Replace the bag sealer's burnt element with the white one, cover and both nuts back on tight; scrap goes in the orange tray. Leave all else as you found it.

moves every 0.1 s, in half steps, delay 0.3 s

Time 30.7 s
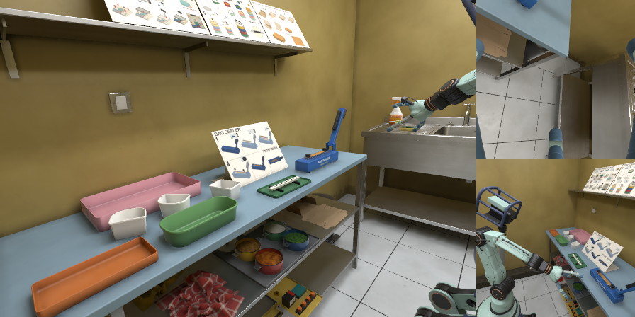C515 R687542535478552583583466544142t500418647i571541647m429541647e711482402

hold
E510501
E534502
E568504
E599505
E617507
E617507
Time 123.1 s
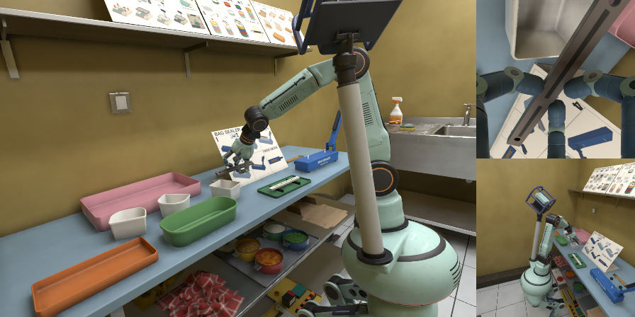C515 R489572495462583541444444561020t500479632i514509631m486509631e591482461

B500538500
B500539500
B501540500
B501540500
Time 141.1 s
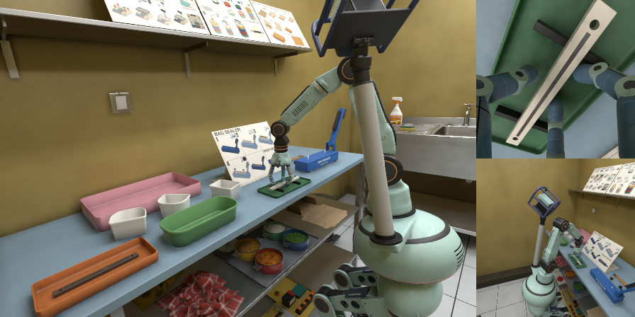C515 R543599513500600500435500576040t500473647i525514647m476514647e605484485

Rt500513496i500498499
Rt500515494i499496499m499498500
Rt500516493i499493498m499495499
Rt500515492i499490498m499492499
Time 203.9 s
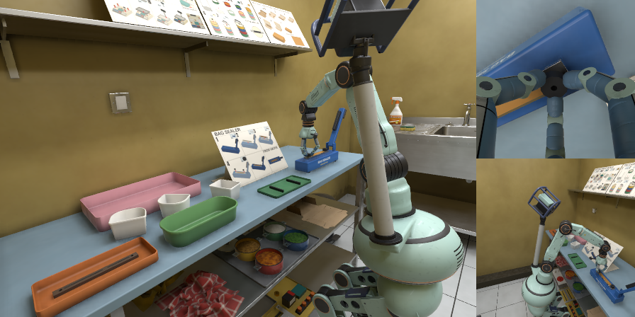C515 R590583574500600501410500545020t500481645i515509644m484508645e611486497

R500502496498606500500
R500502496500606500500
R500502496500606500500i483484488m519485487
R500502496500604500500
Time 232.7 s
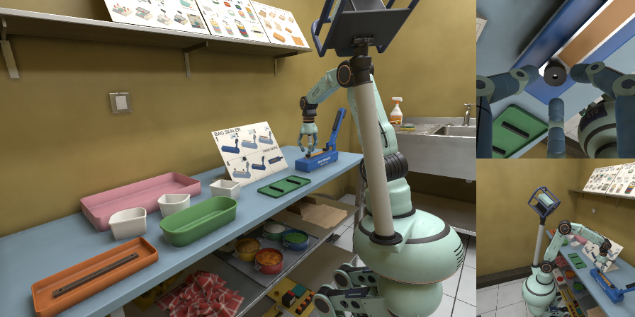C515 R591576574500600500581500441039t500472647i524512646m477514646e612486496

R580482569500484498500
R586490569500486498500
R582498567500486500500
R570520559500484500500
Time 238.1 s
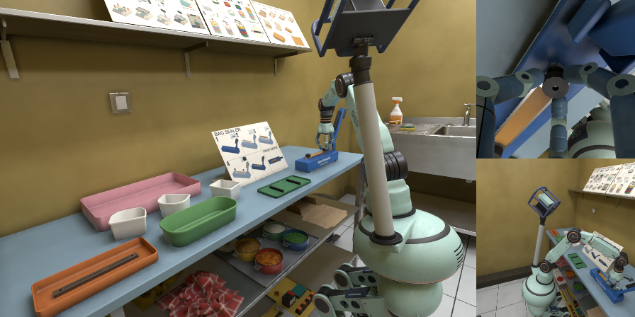C515 R622583601500600500573500432031t500476646i521507645m482515645e618496519

R466456466516480503500i506505500
R466464470522472503500i499500500
R470470472522470501500i497498501m499500500
R471474476522470499500
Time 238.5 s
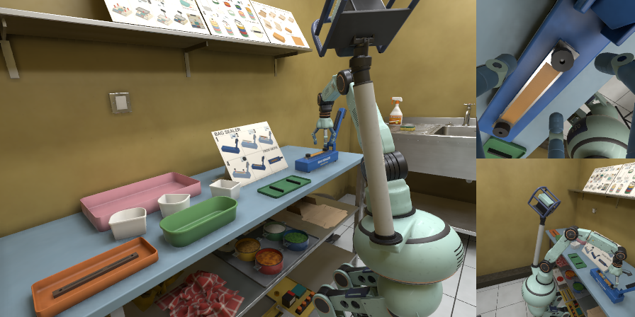C515 R619574597500600502575502434089t500448647i547527646m456526647e617492512

R471474476522470499500
R471474476524470500500
R471474476524472498500
R471476478522474495500
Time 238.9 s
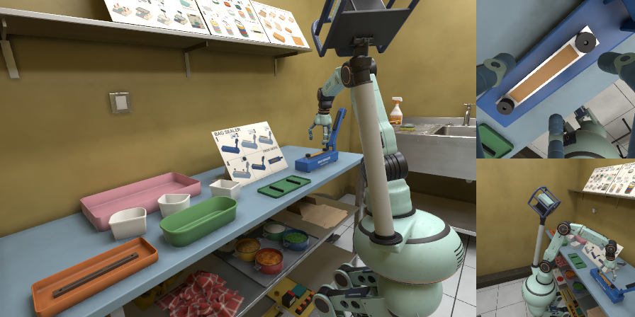C515 R612567591496598519587512453090t500447647i547527647m455527646e616485496

R475478480520476495500
R481482485516480497500
R487488489512486497500
R492494496506492498500
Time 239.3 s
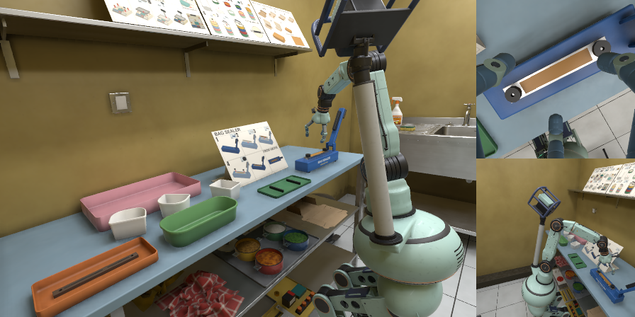C515 R605561587493594534595517475090t500447647i546527647m454527646e616481482

hold
hold
hold
hold
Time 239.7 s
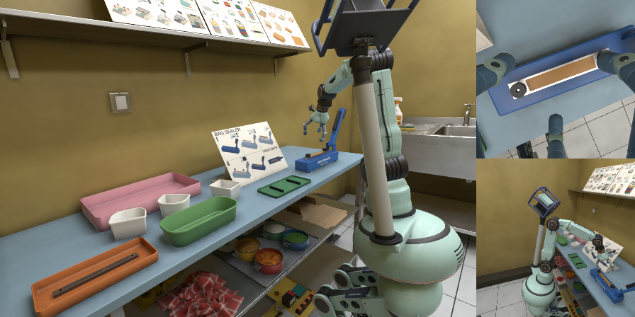C515 R602559584490590542598516488090t500447647i546527647m454527646e617480475

hold
hold
hold
hold
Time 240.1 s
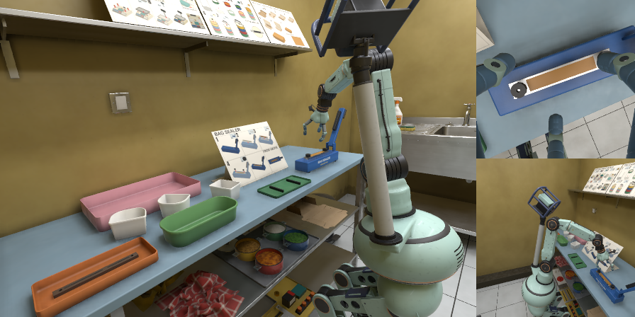C515 R602558585490590542598516488090t500447647i546527647m454527646e617480475

hold
hold
hold
hold
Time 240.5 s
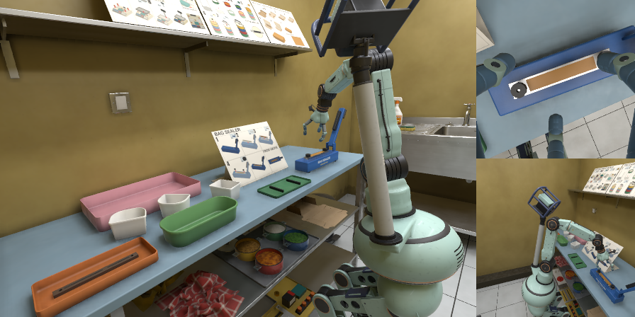C515 R602558585490590542598516488090t500447647i546527647m454527646e617480475

done
